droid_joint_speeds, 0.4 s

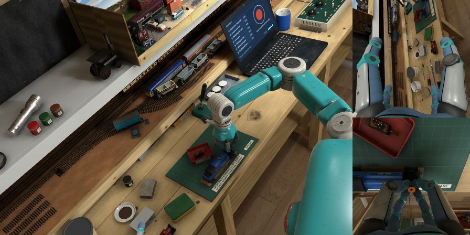R joints 68 69 -58 110 -89 93 26, 436 -300 68, 0 0 -100, -88 -48 0, 7, tips 0 -9 123, 10 0 123, 0 11 123, -10 0 123. L joints 52 70 0 107 -68 81 -125, 446 269 347, 39 -76 -52, -91 -24 -34, 126, tips 0 73 123, 73 0 123, 0 -73 123, -73 0 123. Torso joints 439. Base. Camera 84 495 1090, 41 -60 -68, -90 -38 -20

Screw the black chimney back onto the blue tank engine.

[-0.02, 0.00, 0.02, 0.01, -0.01, 0.01, 2.20, 1.00, 0.000, 0.000, 0.000, 0.000, 0.000, 0.000, 0.000, 0.000, 0.000, 0.000, 0.000, 0.000, 0.00, 0.00, 0.00, 0.00, 0.00, 0.00, 0.00, 0.00, 0.000, 0.000, 0.000, 0.000, 0.000, 0.000, 0.000, 0.000, 0.000, 0.000, 0.000, 0.000, 0.000, 0.000, 0.000, 0.000]
